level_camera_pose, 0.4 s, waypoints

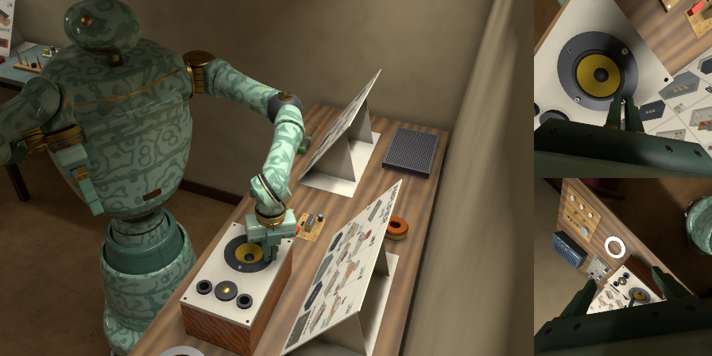R -342 595 676, 29 91 -30, -44 40 80, 96. L 10 817 738, 0 100 0, 98 0 19, 8. Base. Camera 963, 0 62 78, 100 0 0
R415649419529591470456540580096 L503704435500600500598500519008 B500500500

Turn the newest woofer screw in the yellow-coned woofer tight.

L503704434499600500600501506000
